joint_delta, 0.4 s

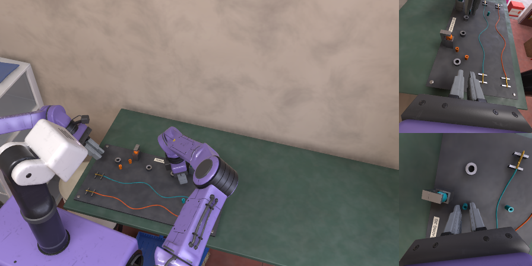R joints 111 9 46 79 93 73 94, 569 -86 18, 10 -14 -98, -84 -54 0, 22. L joints 102 67 60 97 123 60 -94, 517 227 58, 8 -70 -71, -99 -12 0, 14. Torso joints 640. Base. Camera -242 -426 1196, 65 23 -73, 37 -93 4

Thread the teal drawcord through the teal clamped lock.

R528509507515506521491500 L532510504512485527520500
